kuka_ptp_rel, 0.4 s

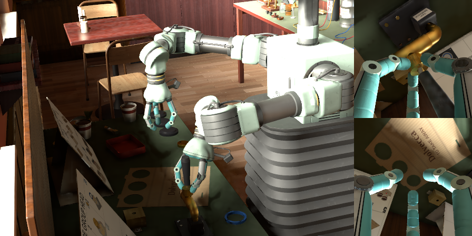R joints 97 40 -89 108 -122 114 121, 470 -184 225, 0 0 -100, 0 100 0, 36, tips 0 -26 146, 23 13 147, -23 13 147. L joints 89 16 -106 122 -161 125 158, 446 91 122, 39 29 -87, -14 96 25, 22, tips 0 22 144, 9 -8 141, -20 -12 146. Torso joints 386. Base. Camera 791 1543 952, -20 -91 -37, -97 24 -7

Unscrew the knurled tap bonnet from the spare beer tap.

R: PTP_REL {A1 0.09, A2 -0.07, A3 0.05, A4 0.26, A5 -0.02, A6 0.11, A7 0.27}
R: GRIP(36.3)
L: PTP_REL {A1 -1.11, A2 -2.60, A3 2.24, A4 -7.58, A5 2.45, A6 6.36, A7 5.95}
L: GRIP(6.7)
L: SET_index({index_x 1.6, index_y 0.1, index_z 1.3})
